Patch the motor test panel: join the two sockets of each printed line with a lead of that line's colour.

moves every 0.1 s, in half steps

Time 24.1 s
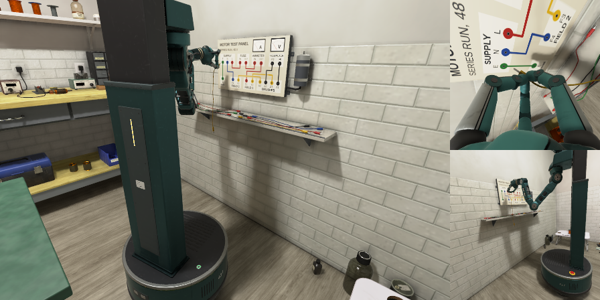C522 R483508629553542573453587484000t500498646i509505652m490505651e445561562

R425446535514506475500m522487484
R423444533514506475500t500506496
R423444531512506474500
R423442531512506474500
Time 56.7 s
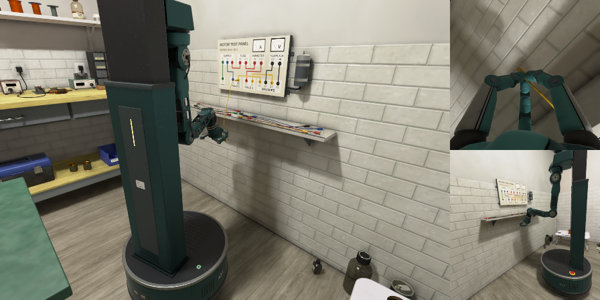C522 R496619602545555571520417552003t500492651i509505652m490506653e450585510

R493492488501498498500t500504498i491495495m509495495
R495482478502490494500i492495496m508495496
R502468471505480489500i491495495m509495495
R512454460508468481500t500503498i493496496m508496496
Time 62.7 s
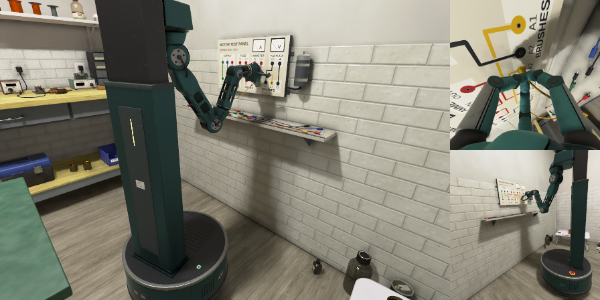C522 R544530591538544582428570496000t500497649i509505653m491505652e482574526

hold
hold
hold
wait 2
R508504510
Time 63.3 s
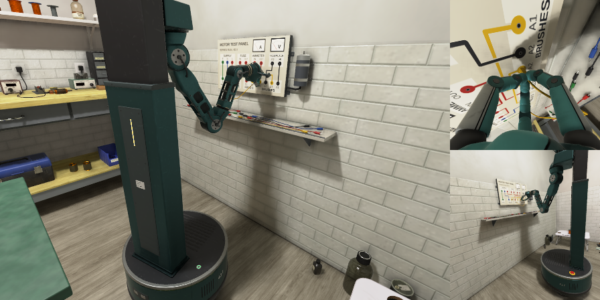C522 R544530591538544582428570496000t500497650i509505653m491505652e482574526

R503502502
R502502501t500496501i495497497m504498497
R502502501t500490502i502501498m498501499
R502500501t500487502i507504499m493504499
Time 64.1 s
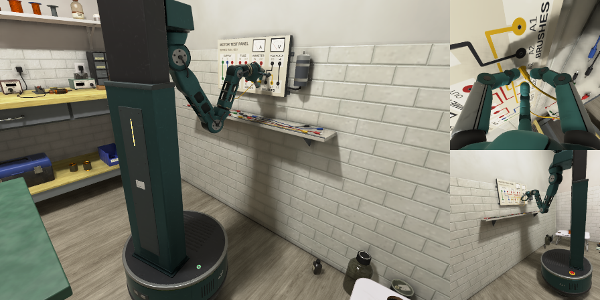C522 R544529590538544582428570496021t500481652i517510652m483510653e483574525

R498492489
R495490485500502500500
R497490479500504500500
R508490462497512501500
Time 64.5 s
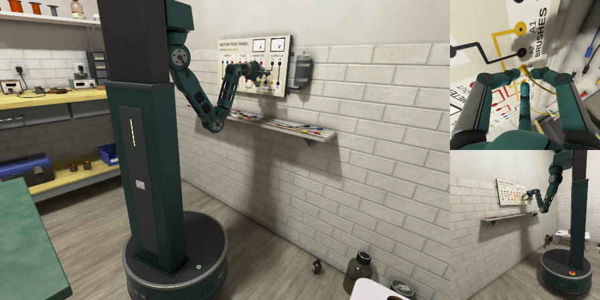C522 R544527586540544581428569498021t500481652i517510652m484509652e484574525

R521492442494520501500
R538504427491534503500
R555522419486546507500
R564546420481554511500
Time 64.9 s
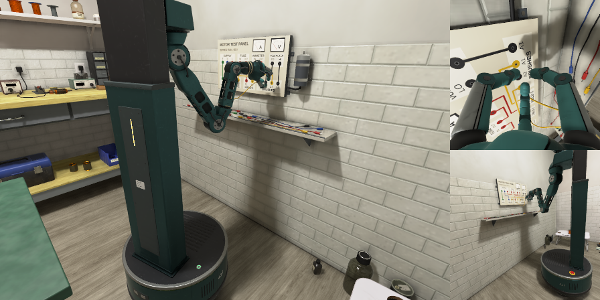C522 R554530569558551563427567512021t500481652i517510652m484509652e486573523

R568564425475558512500
R568574425472560513500
R568576425471562512500
R567576422469562511500
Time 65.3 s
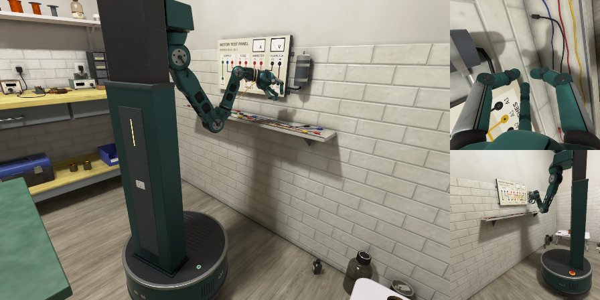C522 R569545552571566523430564531021t500481652i517510652m484509652e484573525

R567576422469562511500
R566576421467560510500
R563576422466560509500
R559574424467556507500
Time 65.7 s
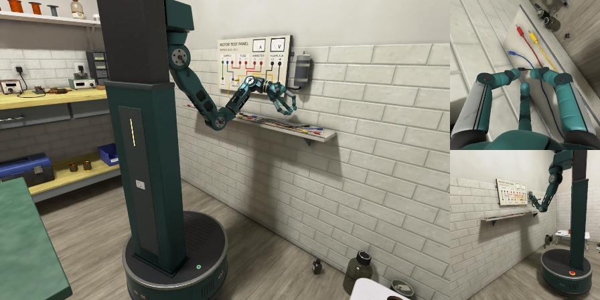C522 R582562534566571476442569544021t500481652i517510652m484509652e487571527

R554572428468548505500
R542560439473536504500
R528546456480526501500
R513524477
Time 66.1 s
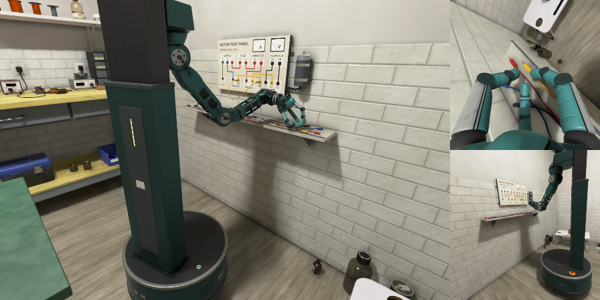C522 R590573521555566449452575545021t500481652i517510652m484509652e494566528

R504508493497504501500
R500500500
hold
hold
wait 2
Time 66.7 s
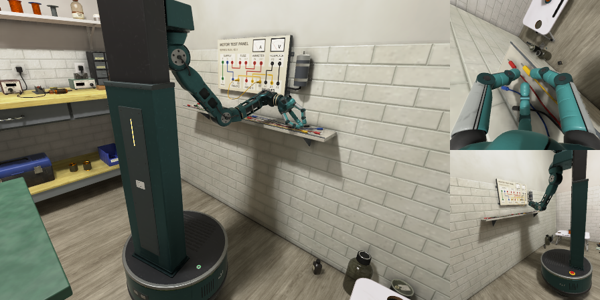C522 R590573521555566448452575545021t500481652i517510652m484509652e494566528

R510506492
R518512483498500499500
R518520483
R512524489t500501500i498499500m501499500
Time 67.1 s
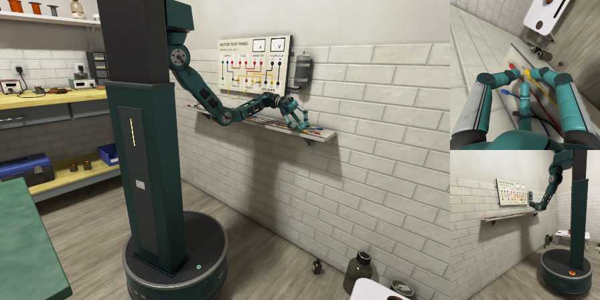C522 R593576518555565448452576545021t500481652i517510652m484509652e495566527

R508516495t500503499i497498499m503498499
R503508499t500502500i499500500m501499500
R501510503t500504500i497499501m503498500
R501512503m503498501
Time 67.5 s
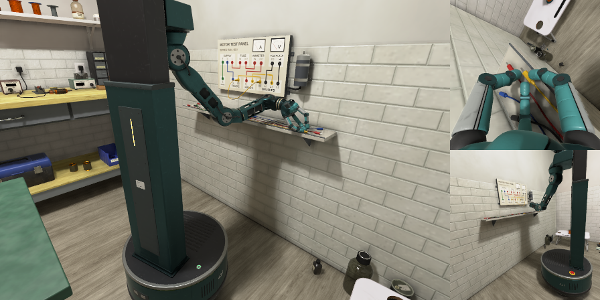C522 R594578518555565448452576544016t500484652i514508651m485508652e496565527

R502514501t500504500i498499501
Rt500504500i503502501m499500500
Rt500502499i498499499m505497498
Rt500509495i488493494m514492492
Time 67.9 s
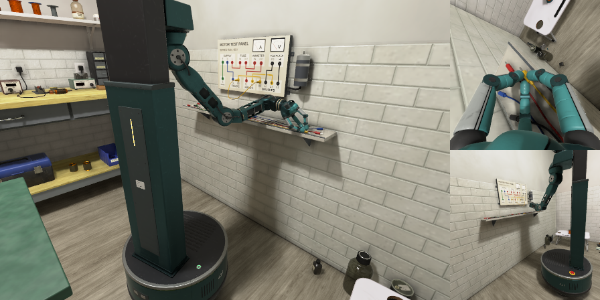C522 R594579518555565448452576544009t500489652i511506651m487507652e496565527

Rt500515491i480488487m523487485
Rt500516490i476486483m526485481
R500506500t500511493
hold
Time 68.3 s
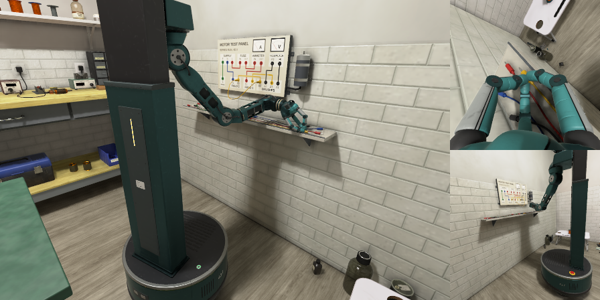C522 R594579518555565448452576544000t500498646i510506651m490506651e496565527

Rt500508495m524486483
hold
hold
R500502500t500506496i479488485m521488485
R500500500t500497501i489494493m511494493
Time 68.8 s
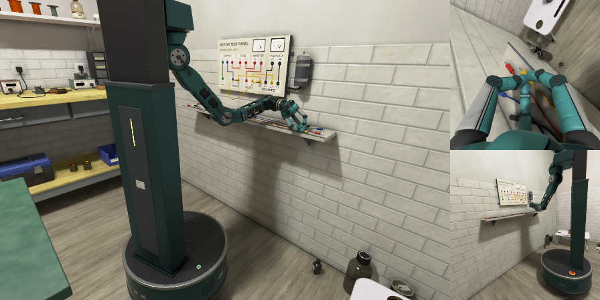C522 R594579518555565448452576544000t500498646i510506651m490506651e496565527

Rt500487505i501501500m499501500
Rt500485505i505503501m494503501
Rt500488504i506503501m494503501
Rt500495502i506503502m495503501
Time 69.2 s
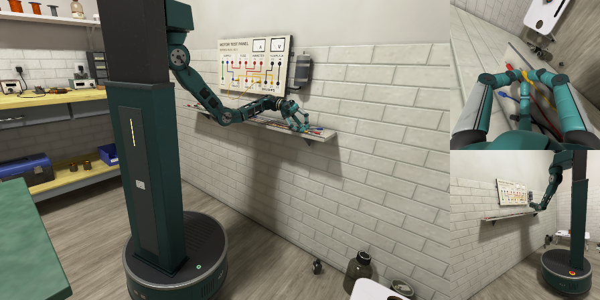C522 R594578518555565448452576545015t500483652i512507651m485508652e496565527

R501502498500502500500i506503503m496502501
R501502498t500502500i502501502m500500501
R501506498500502500500t500505500i499499502m503498501
R501510498t500505500i498499501m504498500
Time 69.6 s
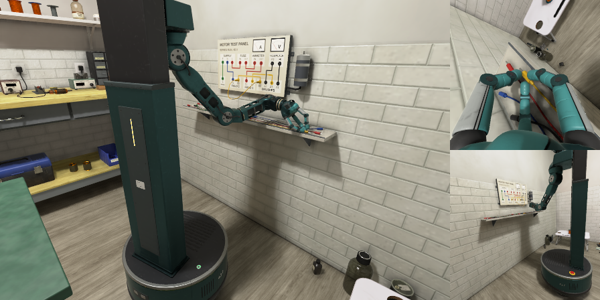C522 R594578518555565447453576545014t500485652i512507652m485509653e496565527

R501510498t500505500i497499501m505497500
R501510498t500502499i498499499m504497498
Rt500509496i489494494m513493493
Rt500514492i481489488m521488487
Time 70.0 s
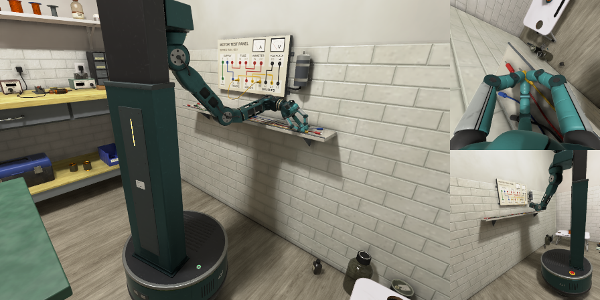C522 R594579518555565447453576545004t500493650i509505651m488507652e496565527

Rt500515492i479488486m523487485
R501506498t500509495i480489487
Rt500505497i483490489m518490488
Rm517490489
Rt500504498i484491490m517490490
hold
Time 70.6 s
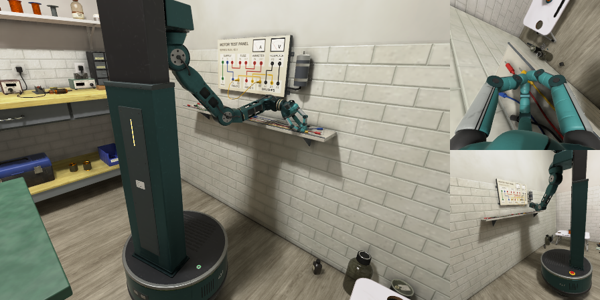C522 R594579518555565447453576545001t500497648i510506651m489506652e496565527

Rt500504498m516491490
Ri484491491
Rt500503498i485492492m515491491
R501504498i486492492
Rt500502499m514492492
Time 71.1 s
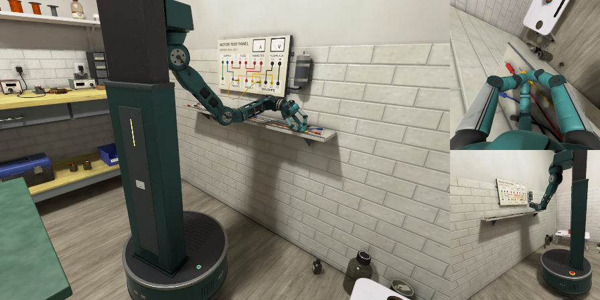C522 R594579518555565447453576545001t500497648i510506652m489506652e496565527

Ri486492492
hold
Ri487492493
R501504498m513492493
R501502498t500502499
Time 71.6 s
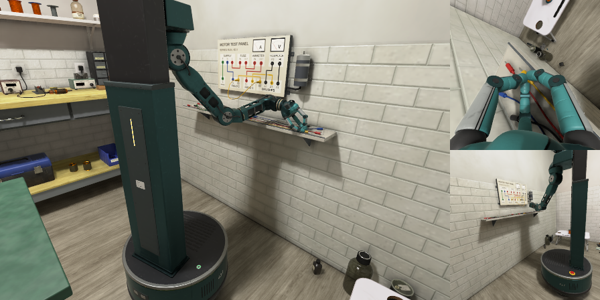C522 R594579518555565447453576545001t500497649i510506652m489506652e496565527

R503498499
R507492500i487493493m512493493
R520490506500496500500t500501499i488493493
R532490514500492500500m511494494
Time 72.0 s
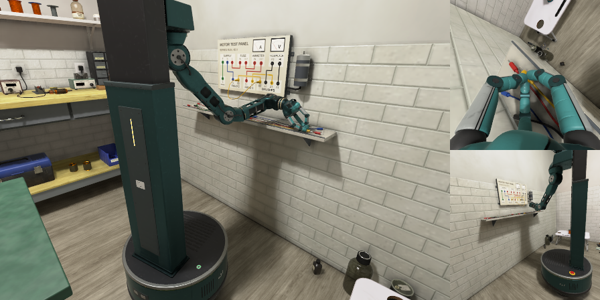C522 R597577519555565448452576544002t500496649i510506653m490506652e498564528

R541494517500488500500t500501500i489493494
R544500517500488500500t500501500
R535508513500490500500
R522510510m510494494
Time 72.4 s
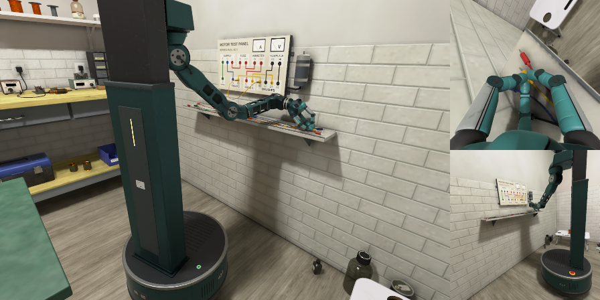C522 R605578522559565452449576540002t500496649i511506653m490506652e503559529

R510508507501496498500t500497500i493496495m506496496
R503502502t500491502i500500498m500500499
Rt500487503i505503500m495503500
Rt500489502i505503500m494503500
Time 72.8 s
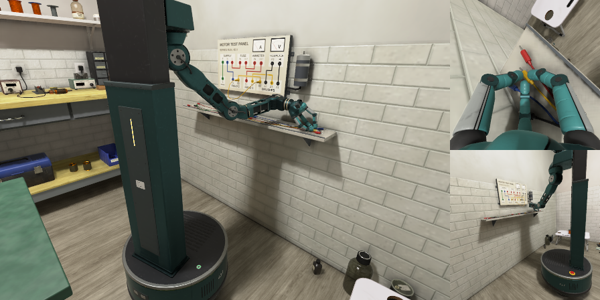C522 R606578523560565453449576540013t500485652i513507652m487507652e503558529

Rt500494501i505503500
Ri504502501
Ri504502501m498501501
hold
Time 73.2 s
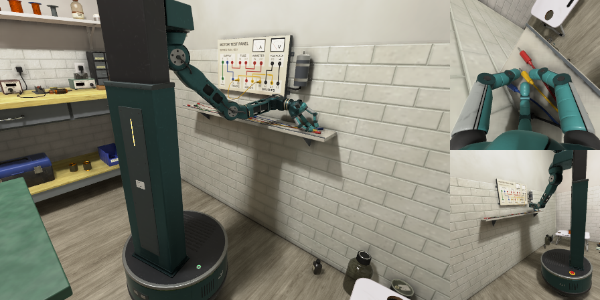C522 R606578523560565453449576540019t500482652i515509652m484509652e503559529

Ri504502502
hold
hold
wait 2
Rt500503500i500500501m502499500
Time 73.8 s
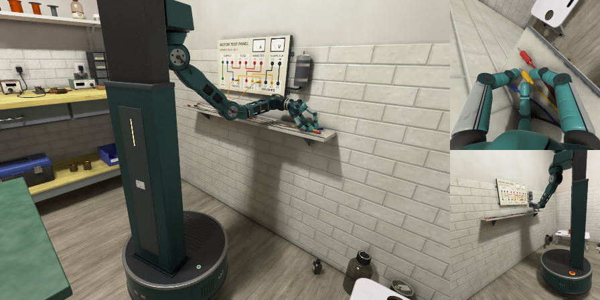C522 R606578523560565453449576540020t500482652i516509652m484509652e503559529

R500506500t500505500i497498500m504498500
R500510500t500505500i496498500m504497500
R500510500t500505500i496498500m504497500
Rt500502500i501500500m501500500
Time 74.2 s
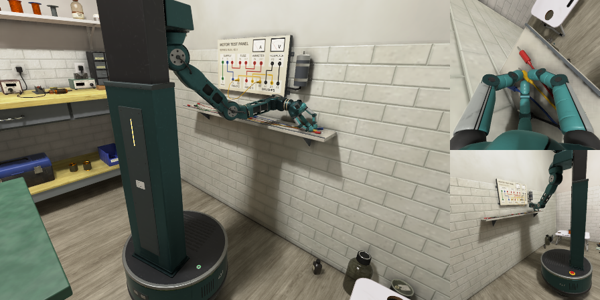C522 R606579523560565453449576540011t500487652i513507652m488507653e503559529

Rt500505497i493496496m508496496
Rt500512494i484491491m516491490
Rt500517490i477487485m524486484
Rt500515491i475486483m525485482
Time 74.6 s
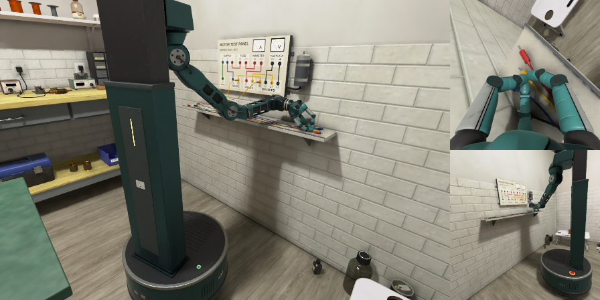C522 R606579523560565453449576540001t500498647i511506651m489506652e503559529

Rt500508495i478487485m523487484
R500504500t500505497i479488486m522487485
Rm521488485
Rt500504498i480488487m521488486
Rt500503498
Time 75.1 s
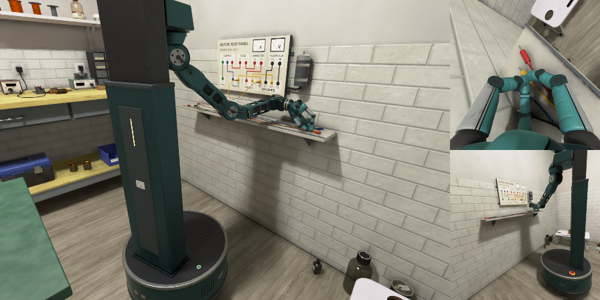C522 R606579523560565453449576540000t500501646i510506651m490506652e503559529

hold
Rt500503498i482489488m520489487
R500500500t500502499i482490489m519489488
R499492497
R496476495507500497500
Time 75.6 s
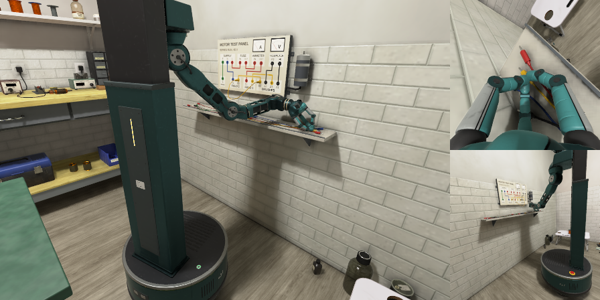C522 R606579523560565453449576540000t500501646i510506651m489506652e503559529

R491460492514500490500i484491490
R480444487526498481500t500501499m517490489
R470430483541496474500t500501500i485491491m517490490
R459412478551492469500m516491490
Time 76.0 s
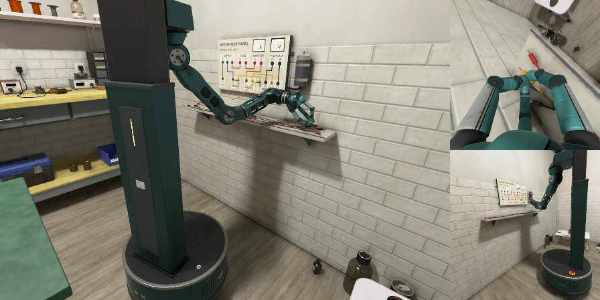C522 R602567521568565467457572554000t500500646i510506652m490506652e498565524

R450402477559488464500t500501500
R447392479561482466500t500500501i486492491m515491491
R448384485560476470500t500499501i487492492m514492492
R451378492556470477500i487493493m513492492
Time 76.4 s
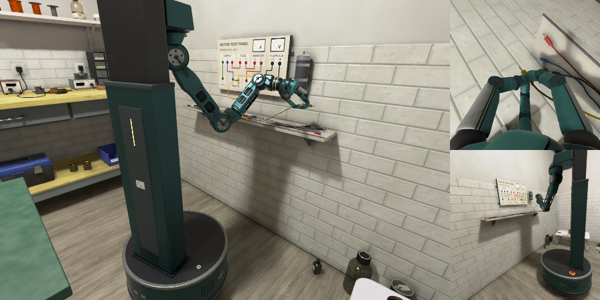C522 R592544517585553504463552577000t500500647i510506652m490506652e493571516

R453376498550466482500t500498501i488493493m512493493
R456374505539460487500i489494494
R458374509530458491500t500497502m511494494
R460376510520458494500i490494494
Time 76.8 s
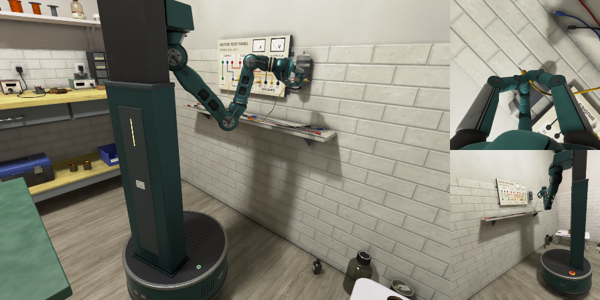C522 R582517519583538541446533578000t500499647i510506652m490506652e503564507

R461376513512458496500
R459378516508460498500
R455382518504460501500m510494494
R447394530500458500500i491495494
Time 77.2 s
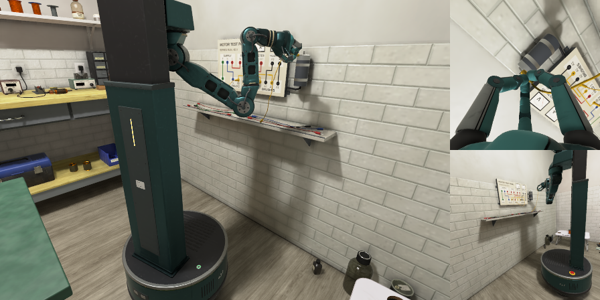C522 R574495522570533563429529564000t500499647i510506652m490506652e520544496

R440412544496458499500
R435444560491458499500t500493504i496498498m504498498
R435480574488456497500
R441520583484458495500
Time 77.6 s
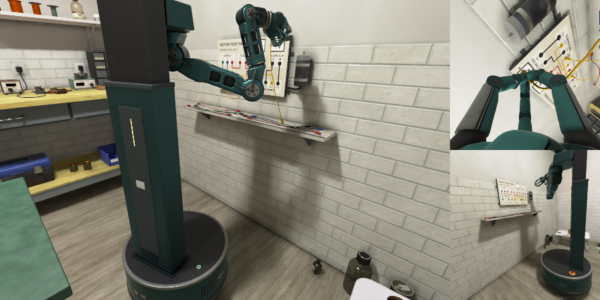C522 R560479533548536580413532538002t500496649i511506652m489506653e527529493

R450550587480460490500t500499500i495497497m506497497
R463576586478464486500t500504498i491495495m510494495
R475590582478466483500t500505497i489494494m511494493
R490598574477470480500t500505497i488493493m512493493
